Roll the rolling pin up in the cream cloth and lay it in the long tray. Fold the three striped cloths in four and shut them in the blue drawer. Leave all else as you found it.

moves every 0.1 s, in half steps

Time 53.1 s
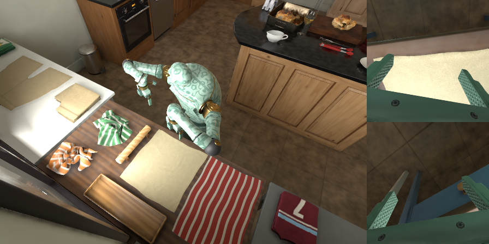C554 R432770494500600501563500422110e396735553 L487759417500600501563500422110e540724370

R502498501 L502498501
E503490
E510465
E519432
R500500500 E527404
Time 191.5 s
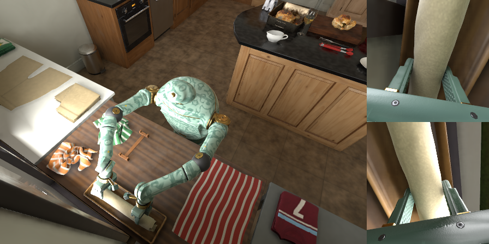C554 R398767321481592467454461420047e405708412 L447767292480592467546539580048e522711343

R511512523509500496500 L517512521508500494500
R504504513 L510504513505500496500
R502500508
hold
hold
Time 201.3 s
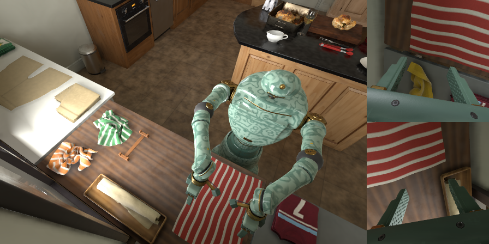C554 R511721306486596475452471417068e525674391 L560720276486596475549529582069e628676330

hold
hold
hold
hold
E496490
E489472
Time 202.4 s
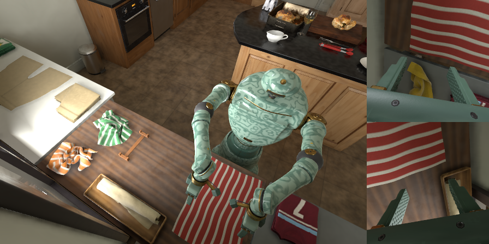C554 R511720306486596475452471417068e525674391 L560720276486596475549529582069e628676330

hold
hold
hold
R503516514503500498496 L515516510503500498496
R507534528507500496490 L531534519507500496490
R507552540510500494500 L546552524510500494500
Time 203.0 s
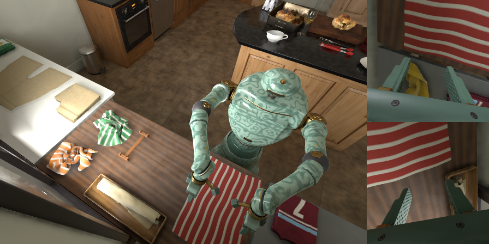C554 R512725309487597479451475416058e522674393 L565725278488597478549525583059e633675328

R509564548512500493495 L554566529512500493494
R509574548514502492500 L553576532514502492500
R510576545516502491493 L547576531516502491494
R509580541515500489500 L544580528516500491500
R510582538515500489494 L541582527516500491494
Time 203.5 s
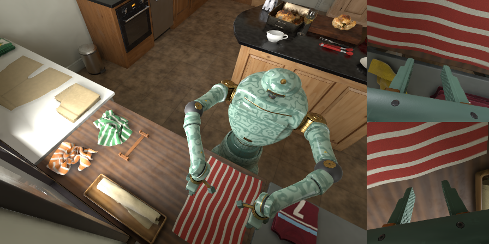C554 R514746321495599491449490414040e513680398 L577746286495599491551510585041e645680321

R511584535516500491500 L535584526516500491500
R509588532514500492497 L529588523517500493497
R508588526509500495500 L523590519
R505586520 L518588515503500498500
R505566513 L511566512
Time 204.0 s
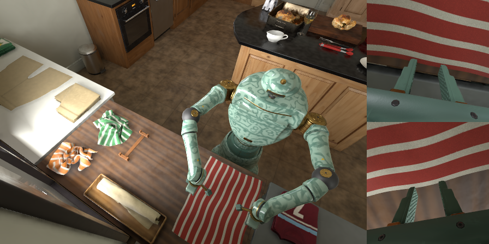C554 R516767328500600500449500414037e510692398 L583767290500600500551500586038e648692317

R502546508 L507544508
R500522504 L502520503
hold
L501498502
hold
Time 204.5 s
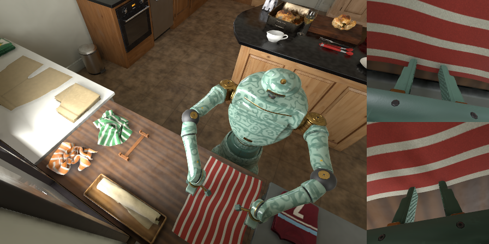C554 R516774329500600500449500414037e510696398 L584774291500600500551500586038e648696317

R502500499 L500500500
R503508498500502500500 L498510501500502500500
R506518499 L499520503
R504516500 L501518502
R503508501 L500508500
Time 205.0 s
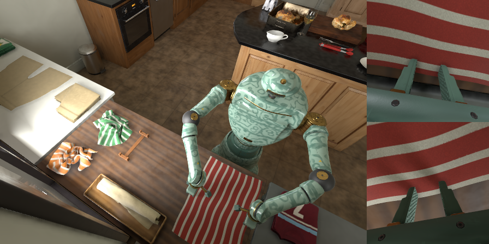C554 R517777329500600500448500415037e511698397 L584776291500600500552500585037e648697317

R500506500 L501508502500500500497
R500506500 L501506502
R500506500
R502506499
R500506500 L503504501
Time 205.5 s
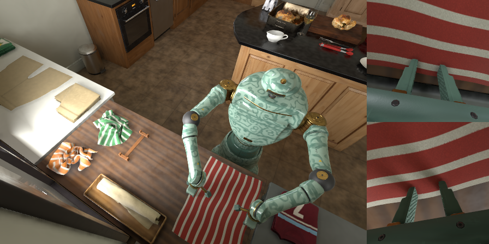C554 R517778329500600500448500415037e511699397 L584776291500600500552501585035e648697317

R500506500502500499492 L500504500502500499496
L500504500
hold
hold
R500506500500500500496 L500506500500500500495
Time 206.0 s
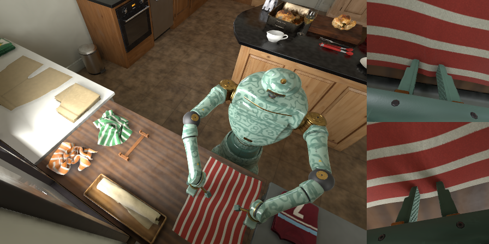C554 R517778328500600500448500415026e511699396 L584776291500600500552500585026e647698317

hold
R501504502500500500495 L503504501500500500495
hold
R500506500500500500496 L502506499500500500495
hold
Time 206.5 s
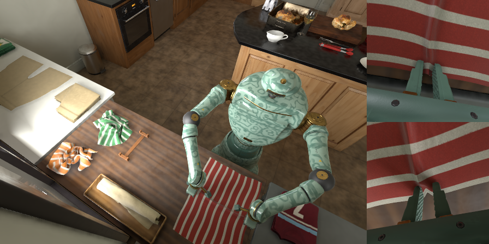C554 R517778328500600500448500415018e511699396 L584776292500600500552500585017e648697317

R500506500500500500494 L502504499500500500495
hold
R498506501500500500497 L502506499500500500497
hold
R499506503501500502497 L502504499500500500497
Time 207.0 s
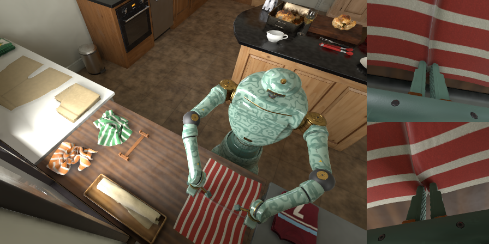C554 R517778328500600500448500415009e511699396 L584776291500600500552500585008e648698317

hold
L502506499
hold
hold
L502504499
hold
hold
L502506499
hold
hold
hold
hold
L500504500
hold
R498508501 L502506499
hold
R498506501
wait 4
L502504499
hold
L500506500
hold
hold
hold
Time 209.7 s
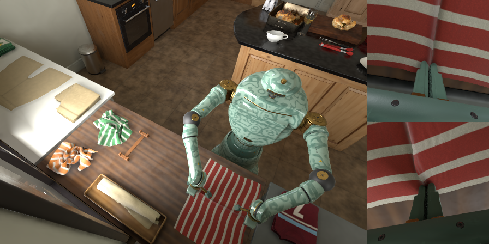C554 R517778328500600500448500415002e511699396 L584776291499600500552500585003e648698317

hold
hold
L502504499
R498508501
L502506499
R498506501
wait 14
R498508501
hold
R498506501
hold
hold
hold
hold
hold
R498490501500500500500 L500488500
R498470501498498501500 L499470498497498499500
R500448500495498503500 L498448497495498503500
R501434502493498504500 L501434497495498503500
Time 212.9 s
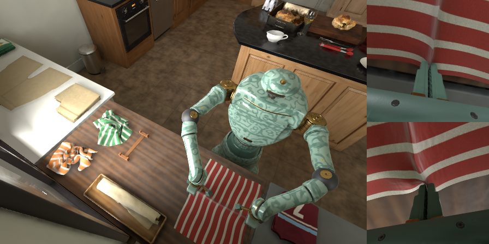C554 R517770328498600498449497414002e510695398 L584769291498600498551503586003e649694317

R501430502493498504500 L498430497495498503500
R498432501495498503500 L497432495495498503500
R497432499495500503500 L497432495493498504500
R499430498493500504500 L496430493492500502500
R499430498491500505500 L496430493490500503500
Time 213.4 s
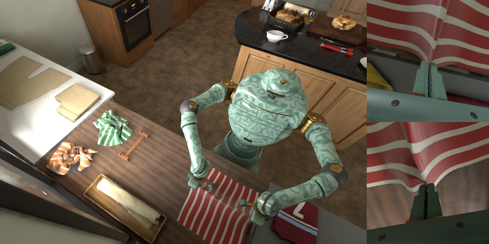C554 R517752328495599491450490414002e508684402 L583750289496600491550510586003e652683318

R497432495490500506500 L495432491490500506500
R495432491490500506500 L494432490488500507500
R493432488490500506500 L493432488488500507500
R491432484488500507500 L492434486490500506500
R488432484488500507500 L490432483488500507500
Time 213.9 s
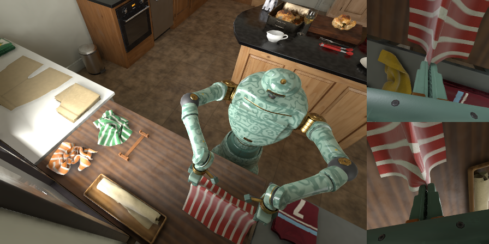C554 R515734324489598481451478416002e508674406 L581732286490598481549522584003e655674320

R486436480488500507500 L485436478488500507500
R484440472487500510500 L483440470486500508500
R479444464487500510500 L479444464486500508500
R477450460488500507500 L476450458488500507500
R481464467490500506500 L480464465490500506500
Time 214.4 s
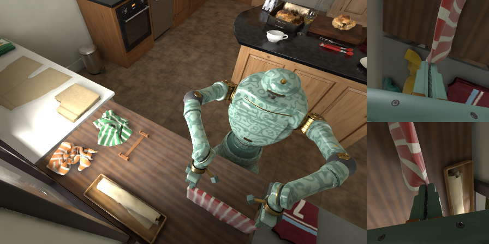C554 R510719316483594470453466419002e512669405 L575718277483594471547534581003e652669323

R484476477493500504500 L487478477
R494488490497500502500 L494488490496500500500
hold
L500498500498500501500
hold
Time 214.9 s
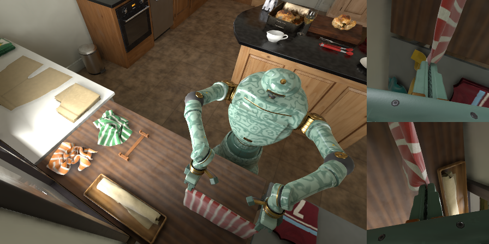C554 R508717313482593468453463420002e513669403 L574716275482593468547537580003e650669324

R500498500
hold
hold
hold
hold
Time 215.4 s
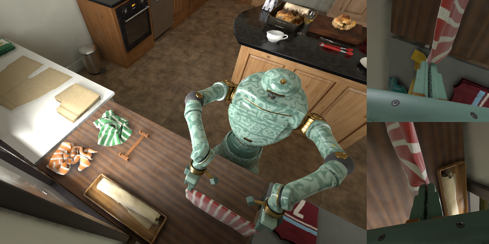C554 R508717313482593468453463420002e513669403 L574716275482593468547537580003e650669323

R501500502 L503500501
hold
R501500502
hold
hold
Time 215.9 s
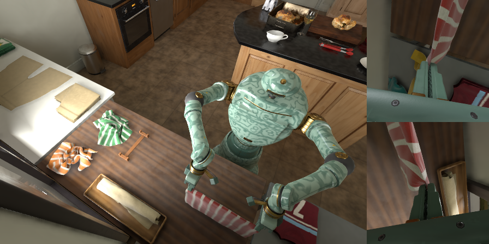C554 R508718313482593468453463420002e513669403 L574716275482593468547537580003e650669323

hold
hold
hold
hold
hold
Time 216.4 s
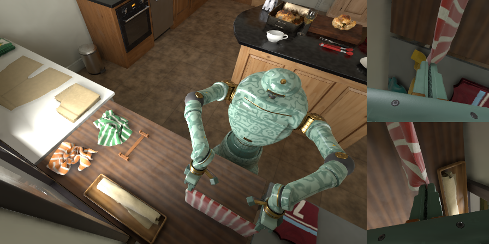C554 R508718313482593468453463420002e513669403 L574716275482593468547537580003e650669323

hold
hold
hold
hold
hold
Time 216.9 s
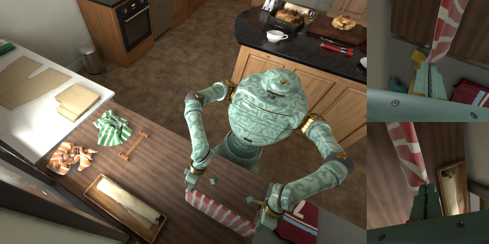C554 R508718313482593468453463420002e513669403 L574716275482593468547537580003e650669323

hold
hold
hold
hold
hold
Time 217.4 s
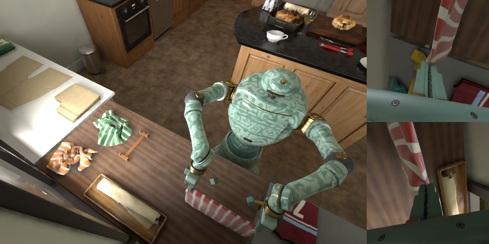C554 R508718313482593468453463420002e513669403 L574716275482593468547537580003e650669323

hold
hold
hold
hold
hold
R506506510 L506506510
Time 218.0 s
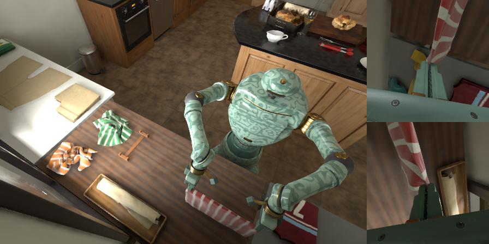C554 R508718313482593468453463420002e513669403 L574716275482593468547537580003e650669323

R513514523498500501500 L513516523
R518522531 L519524533498500501500
R521528536498500501500 L523528540
R522534538 L524534542498500501500
R522536538498500501500 L523536540499500503500
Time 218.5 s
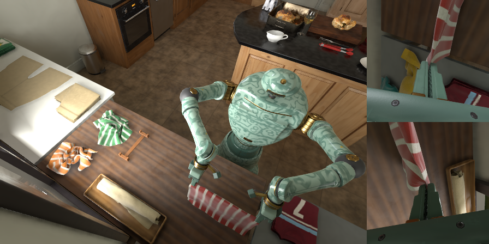C554 R513725322481592467454461420002e507669410 L580724284481592467546538580003e659669321

R522538538 L522538538
R522540538 L521538536498500501500
R521540536499500503500 L521538536
R521540536 L520538539
R523538535498500501500 L522538538498500501500
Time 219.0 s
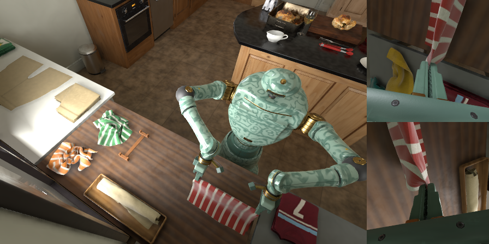C554 R519736332479592465454460421002e502672416 L585735294480592465546540579003e667671320

R521538536 L521540536
R520540535 L521540536
R520542535498500501500 L521540536498500501500
R520542535 L521540536
R521540536498500501495 L519538537e510508497
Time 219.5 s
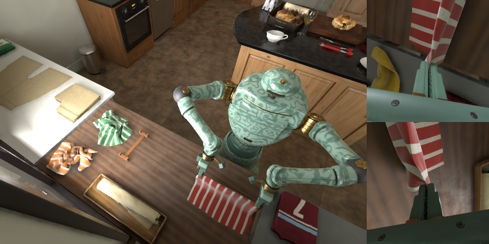C554 R525747341479591464455458421002e499676419 L591746303480591464546541579003e671675318

R521540536 L521540536501500502500e508508498
R521540536 L520540535499500503500e507510496
R522542534500500500500e496512500 L521540536498500501500e509516495
R520540535498500501500 L519538537
R520538535 L521538536
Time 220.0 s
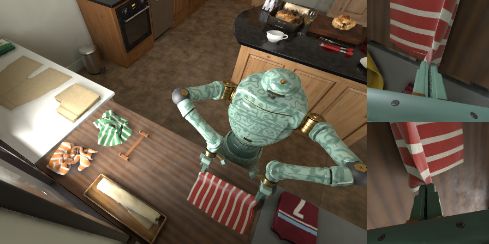C554 R530758351479590463455457422002e497679420 L596757312479591463545542578003e673678317

R521542536 L521540536500500500500
R520542535498500501500 L520540535498500501500
R521540536 L521540536
R521536536 L522538538
R522538538498500501500 L521536541498500501500
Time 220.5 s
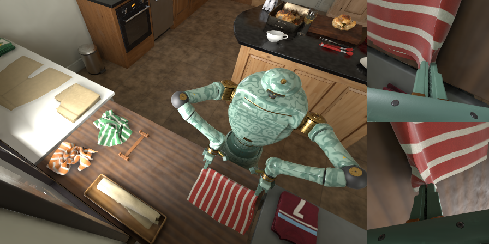C554 R535768359478590462455456422002e496685419 L601767321479590462545543578003e672684316

R524536537 L521534541
R523532540498500501500 L523530540499500503500
R518522531498500501500 L518522531
R512514521 L512514521498500501500
R506508510 L506506510
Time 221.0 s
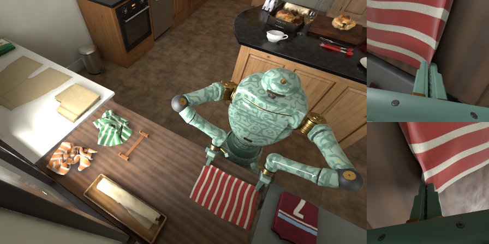C554 R540776368477589461455455423002e496690417 L606774330477589461545545577003e670689315

R503502505
hold
hold
R500500500
R500500500498500501512 L500498500500500500511
R500496500 L500496500
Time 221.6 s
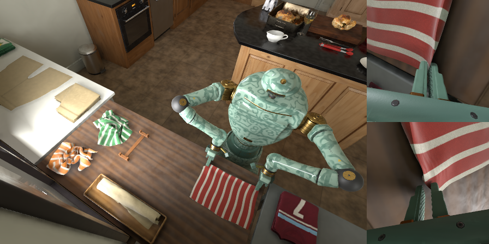C554 R540776368477589460455454423014e496691417 L606774330478589461545545577014e670689315

R501492502500500500516 L501494502500500500523
R501490502 L501490502
R502490503500500500508 L502488503500500500508
R502484503 L503484505
R503480505 L503480505
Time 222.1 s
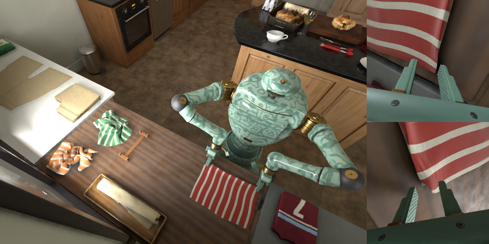C554 R540773369477589460455454423036e496689418 L607772330478589461545545577036e671688315

R504474507502506496500 L503476505504494500500
R504470507506514490503 L502472503510488501504e512480505
R504464507508520486500 L503466501516482500500
R507460508509522483500e497474518 L501462502521478500500
R509460508509526483500e500480512 L501462502519474501500
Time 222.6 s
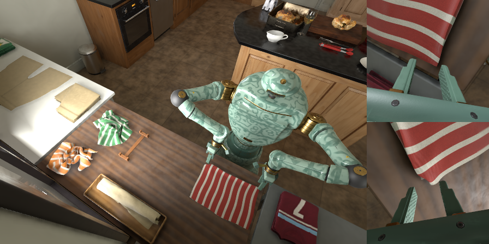C554 R542764370482593469439464429039e495684421 L607763331482594470532535588040e675683316

R509464508508528486500e499486507 L500464500514472501500
R507468508506530487500 L492466493513470499500
R507468505505530488503 L486466487514470501503
R508470507505530488500 L480470486513470502500
R511472507505530488500 L477472481512470500500
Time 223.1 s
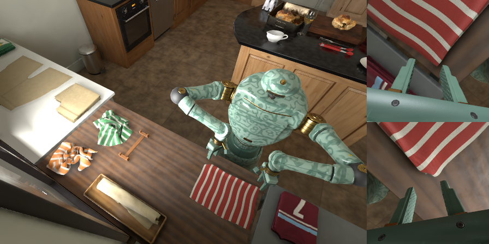C554 R544755372486597479419476447042e495681423 L604754329489597478506523597043e676681317

R512476505505530488500 L470474476512468500500
R512478505505530488500 L465476471513470502500
R514482504505530488500 L462480469513470502500
R514486504505528488500 L462482469510472501500
R511490503504522491500 L467486475507478501500
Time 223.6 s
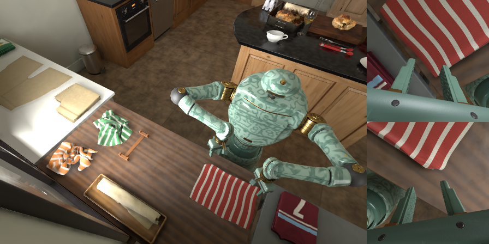C554 R547751373491599486406487468042e495681423 L595749322492599486481513597043e669681317

R506494503503516494500 L476492482505484501500
L488496491
hold
L501498502500500500500
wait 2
B503500500
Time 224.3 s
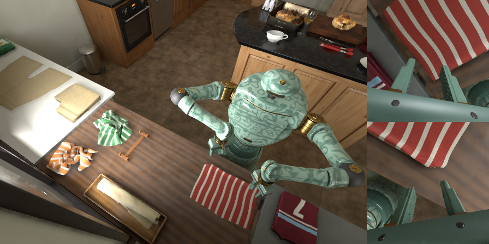C554 R548750373493599488404490475042e495682422 L591747319493599488474510596043e667681317

B507500500
B512500500
B516500500
B519500500
L500500500 B519500501
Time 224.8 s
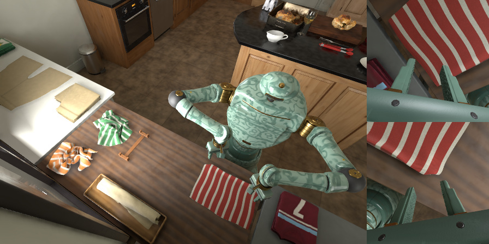C554 R544750368493599488404490475042e492682417 L588747314493599488474510596043e663681311

B518499501
B515499500
R501498502 B511500500
B506500500
hold
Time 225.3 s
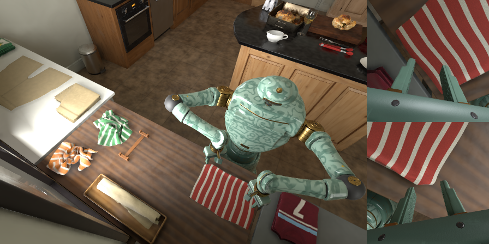C554 R541750361493599488404490475042e488682411 L584748307493599488474510596043e660681305

hold
hold
hold
hold
E500507
E499523
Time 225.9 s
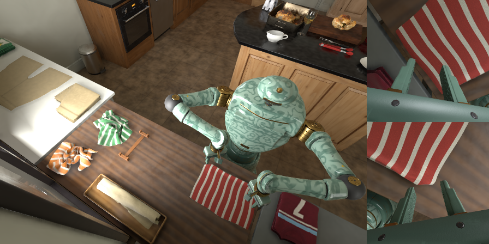C554 R541750361493599488404490475042e488682411 L584748307493599488474510596043e660681305

E499537
E499537
hold
hold
hold
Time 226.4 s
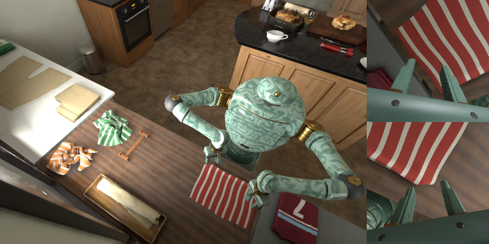C554 R541750361493599488404490475042e488682411 L584748307493599488474510596043e660681305

hold
hold
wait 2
R516500496502508499500 L484500496502492499500
R532500488502516496500 L463500491504484500500
R545502481504522495500 L449504488506476499500
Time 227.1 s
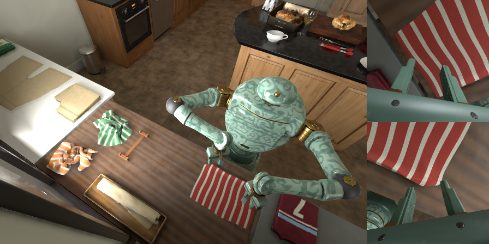C554 R545750360493599490402491482042e490682407 L579748306494599490466508594043e656681305

R553504479504526495500 L441508485506470499500
R556508477506528494500 L439510486506468499500
R554510478505528493500 L442514487506470499500
R548512479503528494500 L446518490506470499500
R545512481503528494500 L449520492506468499500
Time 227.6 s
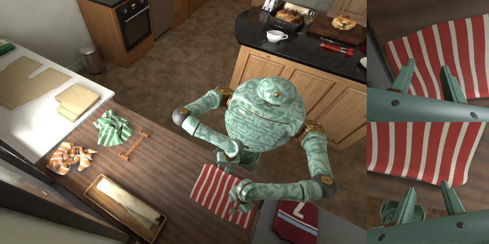C554 R559753354496600496400496508042e498686392 L564752303499600496441503581043e638686308

R543514482505528493500 L453522495506468499500
R539518484505530493500 L457524497506468499500
R535526485502528496500 L462532499504470500500
R532534484501528497500 L465542499501468502500
R529552483499528498500 L468558500501468502500
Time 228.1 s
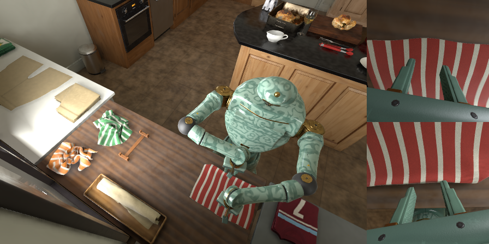C554 R569760349500600500406500534042e505693384 L553761302500600500420500560043e625694312

R524564486500526500500 L471568503500470500500
R517556490500520500500 L479562503498476501500
R511538496500514500500 L488542503498484501500
R506518499 L496520500498492501500
L498504501
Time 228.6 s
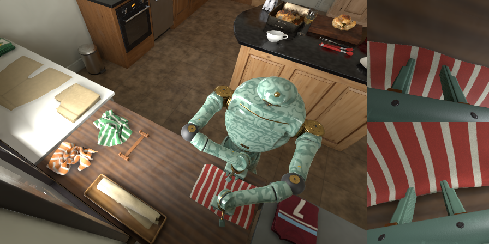C554 R572771347500600500411500546042e509702380 L549773302500600500411500546043e619703315

hold
hold
R501502502 L501502502
R503520501 L504514507
R503538501497502499500 L507524512
R501532502 L506520510
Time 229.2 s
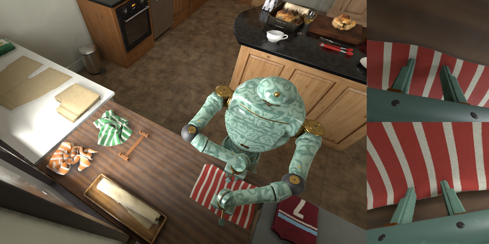C554 R572775347500600500412500547042e509705380 L549775304500600500411500546043e619704315

R501514502 L502510503
R501506502 L503508501
hold
hold
R498504501 L503506501
hold
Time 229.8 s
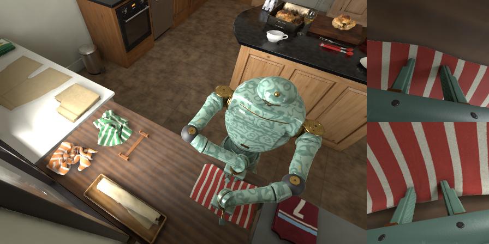C554 R572777347500600499412501547042e509706380 L549776304499600500411500546043e620705315

R501504502501500502496 L501506502502500499495
hold
hold
hold
R500504500502498499496 L503506501499502498496
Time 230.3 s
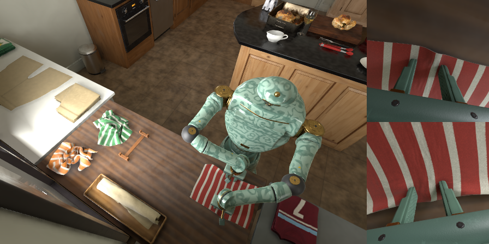C554 R572777347500600499412500547038e510706380 L549776304499600500411499546038e620705315

hold
R498504501500500500495 L502506499500500500495
hold
R500506500500500500495 L502506499501500497495
hold
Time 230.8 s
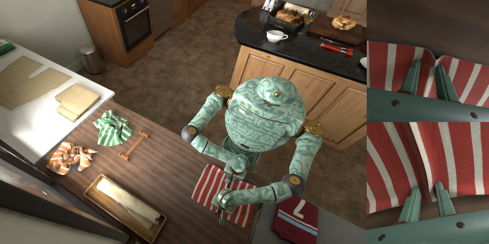C554 R572778347500600499411500547026e509706380 L549776304500600500412500547026e620705315

R501504502500500500495 L502506499500500500495
hold
R500506500500500500495 L502506499500500500494
hold
R498504501500500500495 L502506499499500498496
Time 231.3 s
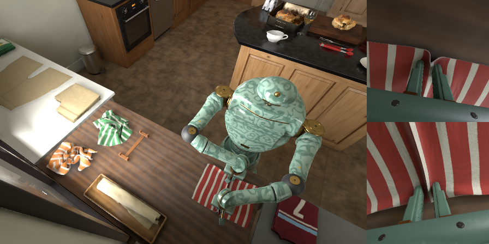C554 R572778347500600499411500547017e509706380 L549776304499600500412499547016e620705315

hold
R500504500500500500496 L502508499500500500496
R500506500
R501506502500500500497 L503506501501500497497
hold
